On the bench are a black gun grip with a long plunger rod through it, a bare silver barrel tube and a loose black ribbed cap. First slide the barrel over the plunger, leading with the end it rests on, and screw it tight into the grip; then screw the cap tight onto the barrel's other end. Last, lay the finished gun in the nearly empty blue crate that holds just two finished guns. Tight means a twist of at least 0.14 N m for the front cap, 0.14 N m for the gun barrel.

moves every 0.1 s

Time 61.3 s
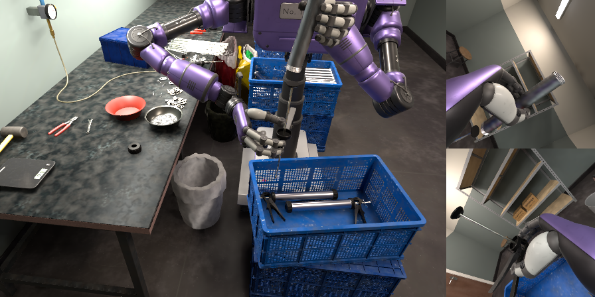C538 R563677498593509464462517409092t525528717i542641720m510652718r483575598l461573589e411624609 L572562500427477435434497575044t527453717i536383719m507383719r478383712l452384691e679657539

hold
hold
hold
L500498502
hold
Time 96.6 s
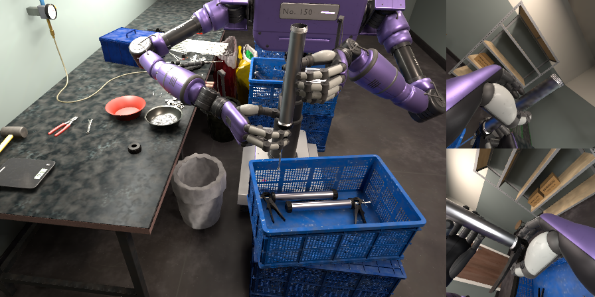C538 R560665498600506494494517402091t524529717i543641719m509652718r483575598l461573589e409642625 L565610493405502470470501595066t526464718i537372719m507372719r479371713l452367691e726671551

R505498503501503501500 L496500502500495501500
R503497504500503501500 L497499504500494501500
R502497504500504501500 L497499504500494501500
R502499503501504501500 L496499503500493501500
R505498505500506501500e505486483 L495499503500489501500e467509500
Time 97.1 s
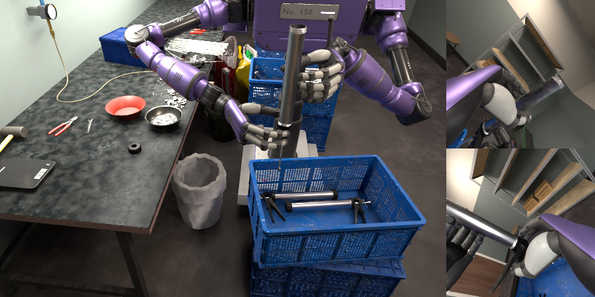C538 R561665498599505484483517403091t524529717i543641719m509652718r483575598l461573589e407626619 L565610493410501457457500590066t526464718i537372719m507372719r479371713l452367691e715676552

R507499507500511501500e508485478 L494500505500483501500e451511500
R507500507500513500500e510487475 L493500506500481501500e444510502
R507501505500511500500e512496477 L493500506500483501500e448506502
R507499503500505500500 L494499504500489500500
R505498502 L495498502500496500500
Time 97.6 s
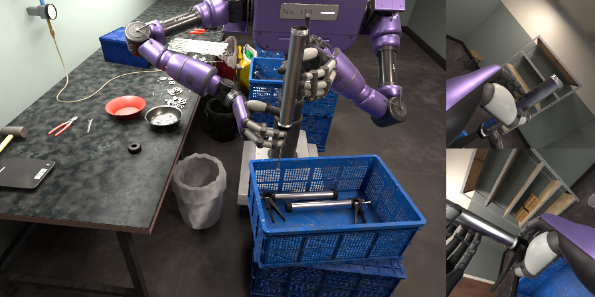C538 R563666498593506464463517409091t524529717i543641719m509652718r483575598l461573589e409620611 L564611493425501433433500575066t526464718i537372719m507372719r479371713l452367691e689680553

hold
hold
hold
hold
hold
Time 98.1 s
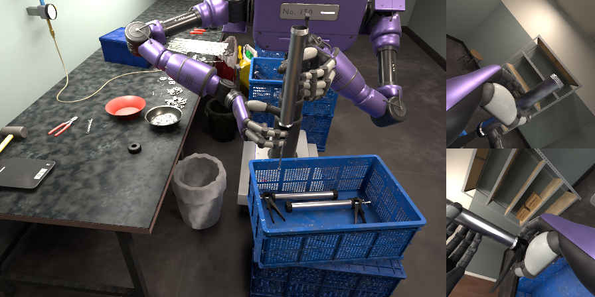C538 R563666499594506466465517408091t524529717i543641719m509652718r483575598l461573589e409620611 L563611493425501434434500575066t526464718i537372719m507372719r479371713l452367691e688680553

R501497502 L499499503
hold
hold
hold
Lt500496500i500502500m500501500r500502500l500501500
